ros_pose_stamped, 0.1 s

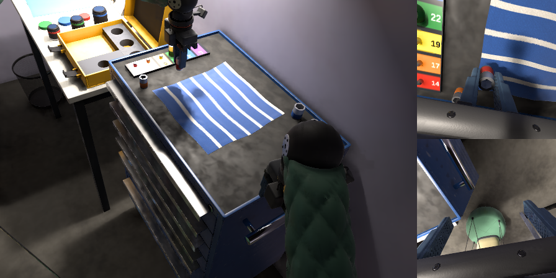R 719 -173 1099, 0 0 -100, 0 -100 0, 110. L 701 410 1054, 0 0 -100, 22 -98 0, 21. Base. Camera 425 -411 1688, 30 59 -75, 93 -35 9
right_pose: {position: {x: 0.7189, y: -0.1730, z: 1.0991}, orientation: {x: 1.000, y: 0.000, z: -0.001, w: 0.001}}
right_gripper: {position: 0.1100}
left_pose: {position: {x: 0.7007, y: 0.4098, z: 1.0542}, orientation: {x: -0.994, y: -0.111, z: -0.002, w: 0.001}}
left_gripper: {position: 0.0209}
base: {forward: 0.0000, left: 0.0000, turn_left: 0.000}

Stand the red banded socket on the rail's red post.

right_pose: {position: {x: 0.7187, y: -0.1730, z: 1.0991}, orientation: {x: 1.000, y: 0.000, z: -0.001, w: 0.001}}
left_pose: {position: {x: 0.6596, y: 0.4512, z: 1.0532}, orientation: {x: -0.994, y: -0.112, z: 0.001, w: 0.002}}
left_gripper: {position: 0.0117}
